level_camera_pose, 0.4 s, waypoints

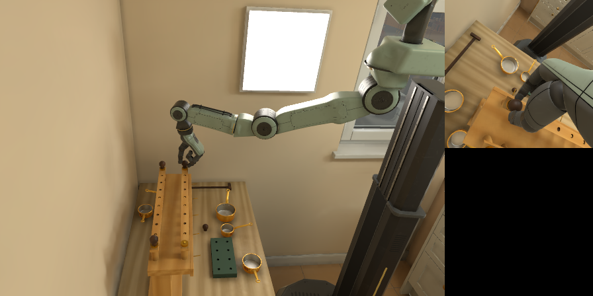R -124 798 1217, -42 91 0, 91 42 1, 12, tips 19 35 148, 21 77 150, 8 54 76, -14 51 67. Base. Camera 1147, 3 51 86, 100 -5 0
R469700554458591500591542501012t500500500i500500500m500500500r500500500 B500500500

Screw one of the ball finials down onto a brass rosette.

R469700554459591501591541497015t501497500i499504500 B500500499
